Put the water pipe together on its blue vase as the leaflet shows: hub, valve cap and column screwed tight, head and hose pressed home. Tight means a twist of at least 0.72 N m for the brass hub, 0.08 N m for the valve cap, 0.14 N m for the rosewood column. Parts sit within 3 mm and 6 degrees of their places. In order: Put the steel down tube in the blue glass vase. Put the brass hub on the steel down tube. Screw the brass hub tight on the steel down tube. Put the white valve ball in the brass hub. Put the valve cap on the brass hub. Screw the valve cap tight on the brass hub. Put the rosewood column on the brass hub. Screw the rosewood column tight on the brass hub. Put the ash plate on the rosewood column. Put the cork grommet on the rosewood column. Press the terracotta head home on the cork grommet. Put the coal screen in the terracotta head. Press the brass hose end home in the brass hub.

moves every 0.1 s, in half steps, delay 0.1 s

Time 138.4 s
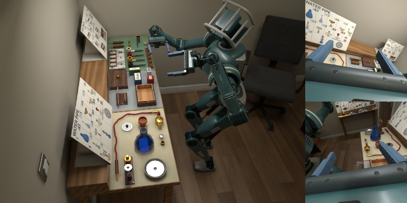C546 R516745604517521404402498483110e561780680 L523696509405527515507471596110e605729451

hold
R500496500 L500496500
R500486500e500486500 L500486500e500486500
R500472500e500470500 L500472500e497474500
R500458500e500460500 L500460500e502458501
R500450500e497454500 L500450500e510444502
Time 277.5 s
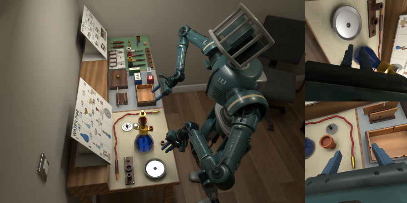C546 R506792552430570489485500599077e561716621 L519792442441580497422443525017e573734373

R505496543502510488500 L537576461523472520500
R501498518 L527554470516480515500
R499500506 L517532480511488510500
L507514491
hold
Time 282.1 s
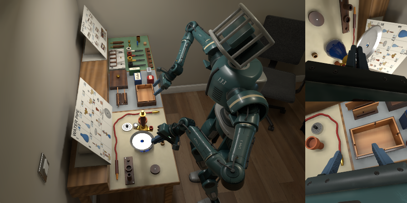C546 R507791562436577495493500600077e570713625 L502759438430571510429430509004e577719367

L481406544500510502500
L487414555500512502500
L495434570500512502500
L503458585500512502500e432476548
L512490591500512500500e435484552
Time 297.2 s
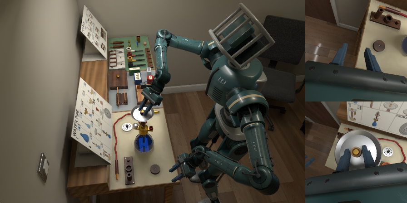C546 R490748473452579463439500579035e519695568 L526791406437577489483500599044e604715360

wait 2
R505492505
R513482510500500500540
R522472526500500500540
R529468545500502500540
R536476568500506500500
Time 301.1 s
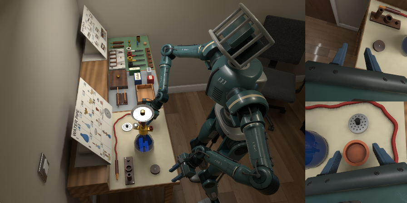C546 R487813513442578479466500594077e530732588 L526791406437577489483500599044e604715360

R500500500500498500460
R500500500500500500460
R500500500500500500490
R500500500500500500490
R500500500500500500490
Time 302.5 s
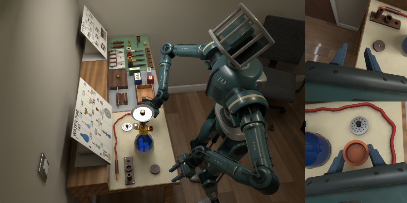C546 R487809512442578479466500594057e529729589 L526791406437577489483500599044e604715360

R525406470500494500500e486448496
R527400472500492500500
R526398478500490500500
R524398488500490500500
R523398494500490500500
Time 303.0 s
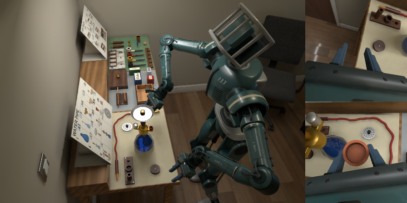C546 R493782505443578474459500591057e527715590 L526791406437577489483500599044e604715360

R525396496500490500500
R523394496500490500500
R522396491500490500500
R519400483500490500500
R516408464500488500500
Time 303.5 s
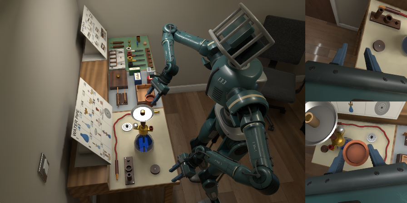C546 R500754503446578469450500587057e530699595 L526791406437577489483500599044e604715360

R514416450500488500500
R510432435500490500500e480452446
R508448426500490500500e478458438
R504466440
R502482462498496500500
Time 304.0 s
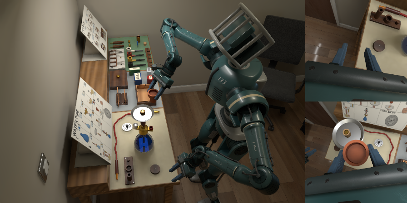C546 R503733489450579464442500581057e526686584 L526791406437577489483500599044e603715360

R501492482
hold
hold
hold
R489502492
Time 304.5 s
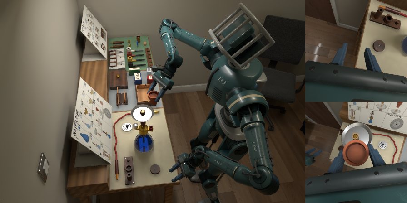C546 R503731484450578463440501580057e525685579 L526791406437577489483500599044e604715360

R478502484
R468502475502500502500
R458502469
R455502466
R457504467
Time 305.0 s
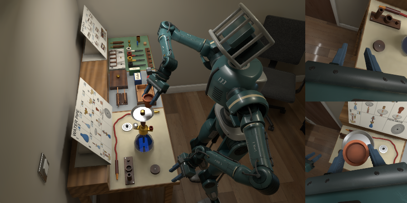C546 R495732478450578463440499580057e523686574 L526791406437577489483500599044e604715360

R468508475
R480510485
R491514494
R498516500
R502516500
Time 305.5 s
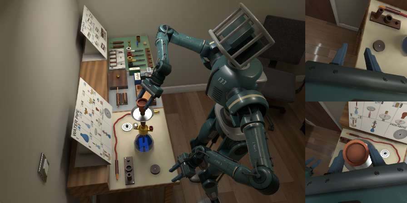C546 R489735473450578463440499580057e520688568 L526791406437577489483500599044e604715360

R500516500
R500512500
R500508500
hold
hold
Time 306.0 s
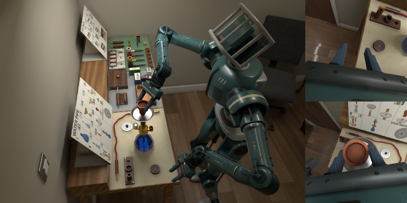C546 R489738473449578463440499580057e520690568 L526791406437577489483500599044e604715360

hold
R500508500
R500512500
R500518500
R500522500
R500520500
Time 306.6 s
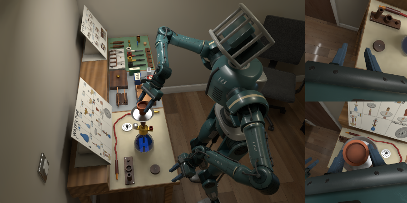C546 R489740473449578463440499580057e520691568 L526791406437577489483500599044e604715360

R500524502
R500526502
R498524500503500496500
hold
hold
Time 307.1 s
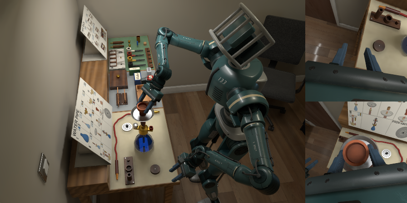C546 R489741473449577463440499580057e519692568 L526791406437577489483500599044e603715360

hold
R500512500
R500506500
R500500500
R500494500
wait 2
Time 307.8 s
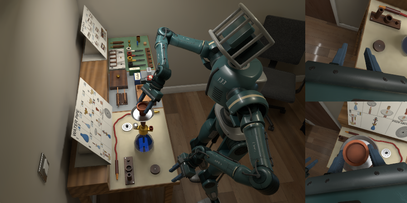C546 R489741473450578463440499580057e519692568 L526791406437577489483500599044e604715360

hold
R500496500
R500500500500500500514
hold
hold
hold
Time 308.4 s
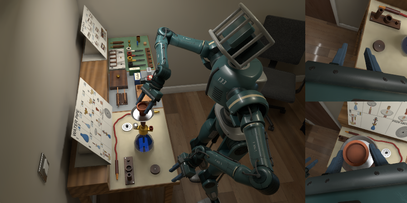C546 R489741473450579463440499580068e519692568 L526791406437577489483500599044e604715360

R502500500
R505494505
R513484510e506484511
R523472522
R535468534500502500469
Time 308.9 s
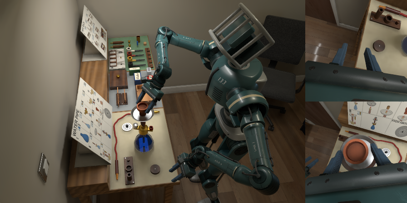C546 R490739474450579464440499580071e520690569 L526791406437577489483500599044e604715360

R542484557500504500500
R545510576500506502500
R537538583500510502500
R528564581498512500500
R507584568498514500500
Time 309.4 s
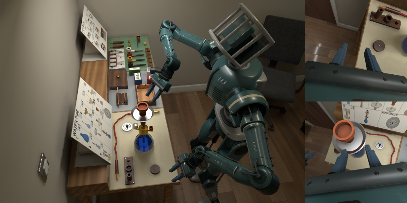C546 R501739490447578465444499583041e525689584 L526791406437577489483500599044e604715360

R490596551500512502500
R472602534500512502500
R460604524500512502500e496552501
R451604516500510502500e491552491
R446604510500510502500
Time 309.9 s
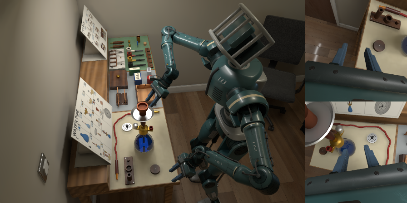C546 R498761502443577470454500589040e528704592 L526791406437577489483500599044e604715360

R444600509500510500500
R442594509500508500500
R438592510498508502500
R437590512498510502500
R437586516500510502500
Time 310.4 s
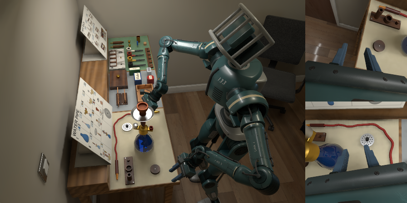C546 R482791505440576475462500592040e526719587 L526791406437577489483500599044e604715360

R440578519500508502500
R455556517500506502500
R470534513500504502500
R485514506
hold
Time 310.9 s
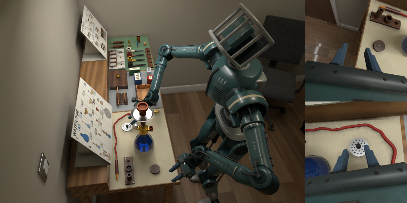C546 R469808510437575479468500595040e525729582 L526791406437577489483500599044e604715360

hold
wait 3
R498498500
hold
hold
hold
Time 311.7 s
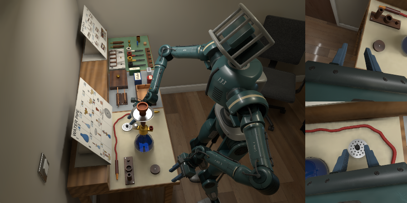C546 R468809510437575479468500595040e525729582 L526791406437577489483500599044e604715360

R498508500
R494518499
R486528498
R478532497498502500500
R479530493
R481524495500500500500
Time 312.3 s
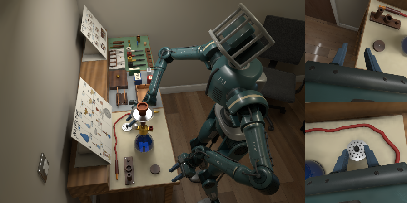C546 R465814509437575479469500595040e525732579 L526791406437577489483500599044e604715360

R488516496
R494508499
hold
R498500500
R500500500500500500460
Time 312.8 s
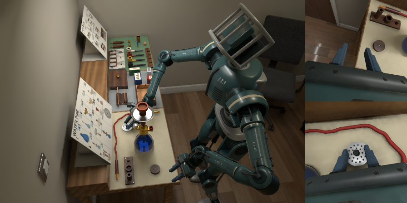C546 R462818508437575479469500595040e524734576 L526791406437577489483500599044e604715360

R500500500
hold
hold
hold
hold
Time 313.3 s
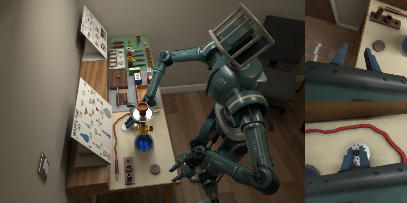C546 R462818508437575479469500595015e524734576 L526791406437577489483500599044e604715360

hold
hold
R500488500
R504474501
R516448501500496500500
R528424500500494500500
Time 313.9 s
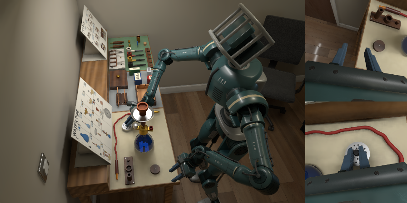C546 R463814508437575479468500595014e524733577 L526791406437577489483500599044e604715360

R540408502500492500500
R548402502500490500500
R552400502500490500500e511434544
R554400503500492500500
R555400501500492498500
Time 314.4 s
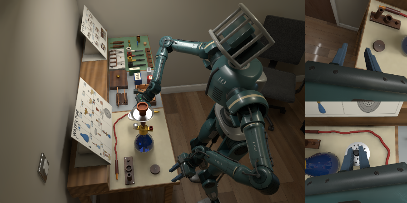C546 R475789509439574474461500592014e526718588 L526791406437577489483500599044e604715360

R553400496500492498500
R552400494500492500500
R552400492500490500500
R551400486502490500500
R550402482502492500500
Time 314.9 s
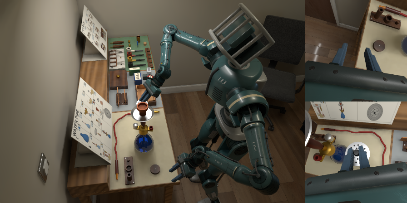C546 R489762508441575469454500589014e531703597 L526791406437577489483500599044e603715360

R545404473500492500500
R540404462500490500500
R536410449500488500500e493438465
R530418436500488500500
R518430424500490500500
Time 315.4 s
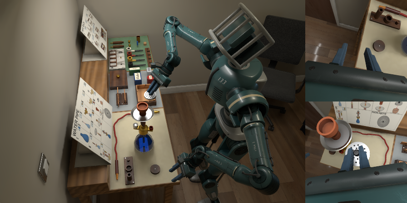C546 R500737498444575464446500584014e532688594 L526791406437577489483500599044e603715360

R506446422500490498500
R500468437498492500500
R498484461
R499494484
R499498496500500500500
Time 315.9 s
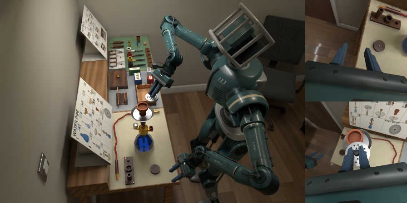C546 R501726483446575461441500581014e527680580 L526791406437577489483500599044e603715360

R500500500
hold
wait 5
R489502492
R479502482
R466504472
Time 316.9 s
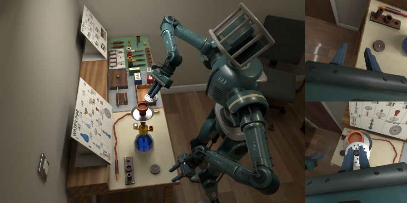C546 R500727481447575461441500581014e526680578 L526791406437577489483500599044e603715360

R459506467
R458508469500500502500
R464508474
R480512485
R493516495
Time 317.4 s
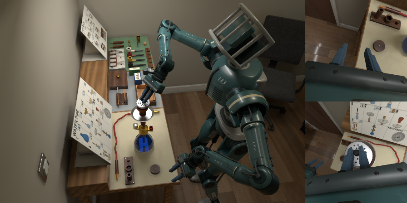C546 R490729474446575461441500581014e523682571 L526791406437577489483500599044e603715360

R500516500
R500516500
R500514500
R500512500
hold
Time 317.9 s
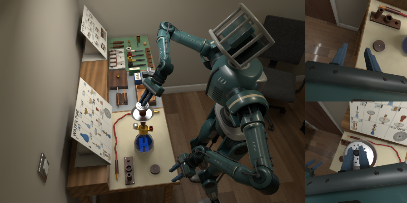C546 R489733473446574461441500581014e522684570 L526791406437577489483500599044e603715360

hold
hold
R500504500500500498514
hold
R498502500500500500500
hold
